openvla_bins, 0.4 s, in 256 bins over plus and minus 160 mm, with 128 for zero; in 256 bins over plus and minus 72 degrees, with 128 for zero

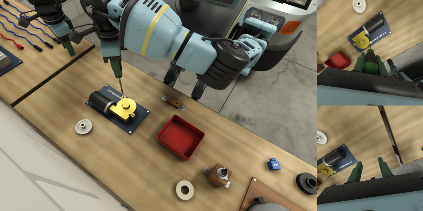R -345 -217 678, -4 53 85, -64 -67 39, 46. L -134 -125 571, -4 53 85, -15 -84 52, 29. Base. Camera 1494, 3 -53 -85

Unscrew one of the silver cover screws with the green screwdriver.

128 128 128 128 128 128 108 127 132 137 127 128 127 1 128 128 128
